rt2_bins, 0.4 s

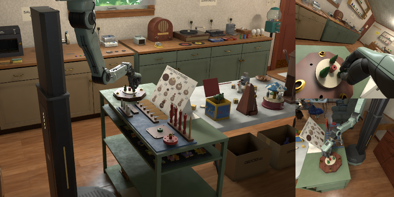R 604 406 883, 11 14 -98, 86 49 16, 4, tips 19 44 148, 31 65 150, 8 68 150, -13 52 67. Base. Camera -529 -1707 1772, 47 79 -38, 86 -51 1

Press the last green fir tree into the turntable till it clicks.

0 130 129 129 128 128 128 255 127 120 132 129 132 130 128 133 131 128 128 128 128 128 128
